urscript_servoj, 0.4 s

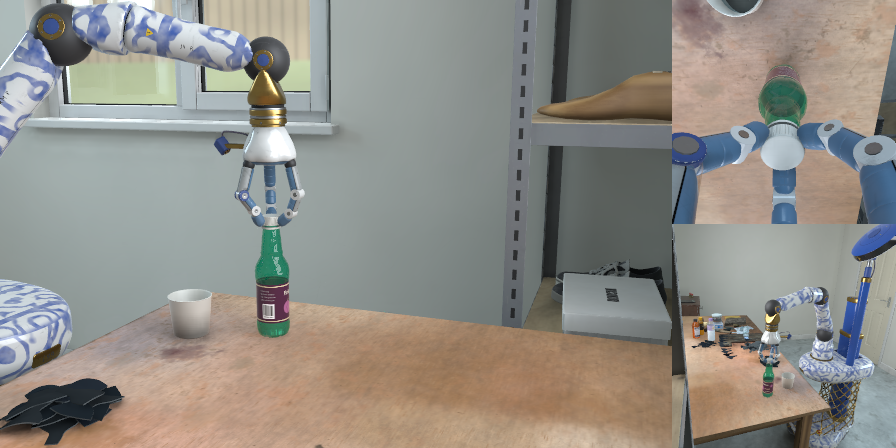R joints -43 32 -25 74 13 76 -39, 528 243 953, 1 0 -100, 54 84 1, 24, tips 0 -21 146, 16 10 146, -17 10 146. Torso joints 419. Camera 1057 -810 1174, -36 91 -20, 93 37 0
servoj([-0.7544, 0.5660, -0.4360, 1.2900, 0.2354, 1.3275, -0.6742])
rq_move(212)
set_thumb([0.000, -0.021, 0.146])
set_index([0.016, 0.010, 0.146])
set_middle([-0.017, 0.010, 0.146])
set_torso([0.419])

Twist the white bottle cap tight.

servoj([-0.7538, 0.5674, -0.4352, 1.2923, 0.2360, 1.3240, -0.6744])
rq_move(239)
set_thumb([0.000, 0.005, 0.132])
set_index([-0.014, -0.009, 0.123])
set_middle([0.015, -0.009, 0.123])
